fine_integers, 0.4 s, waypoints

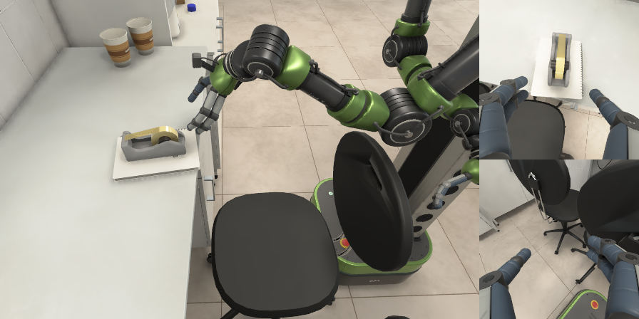R 92 355 850, 52 63 -57, 77 -63 0, 87, tips 0 -53 145, 12 52 147, -12 51 147. L 727 160 1022, 64 9 -76, 15 -99 0, 95, tips 0 57 145, 12 -56 147, -12 -56 147. Camera 641 719 1463, -3 -67 -74, -100 3 0
9158,35536,85009,-22424,-10620,-11720,8704,0,-5289,14513,1151,5156,14655,-1152,5095,14693,72725,15965,102231,-28979,-2203,-10582,9510,0,5654,14544,1151,-5565,14666,-1152,-5567,14661

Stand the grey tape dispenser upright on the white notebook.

done
